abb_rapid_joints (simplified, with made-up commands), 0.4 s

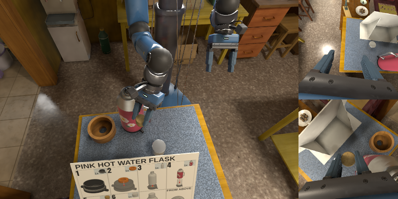R joints -8 12 103 -20 -95 -138, 574 -226 252, 37 -30 -88, -64 -77 0, 36. L joints -28 -10 140 -14 -93 -163, 434 89 337, 64 -6 -77, -9 -100 1, 75. Torso joints 810. Base. Camera 873 -241 797, -57 8 -82, 11 99 2
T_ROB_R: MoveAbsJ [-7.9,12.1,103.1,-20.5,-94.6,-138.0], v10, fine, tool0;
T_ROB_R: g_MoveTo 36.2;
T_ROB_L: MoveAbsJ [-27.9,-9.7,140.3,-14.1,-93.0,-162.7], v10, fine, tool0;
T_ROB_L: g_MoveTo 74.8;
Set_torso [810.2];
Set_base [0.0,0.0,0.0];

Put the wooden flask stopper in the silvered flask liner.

T_ROB_R: MoveAbsJ [-2.4,6.3,125.8,-12.3,-106.7,-160.1], v300, fine, tool0;
T_ROB_R: g_MoveTo 0.3;
T_ROB_L: MoveAbsJ [-28.1,-9.8,140.4,-14.2,-93.1,-162.6], v10, fine, tool0;
Set_base [0.0,-0.2,0.0];
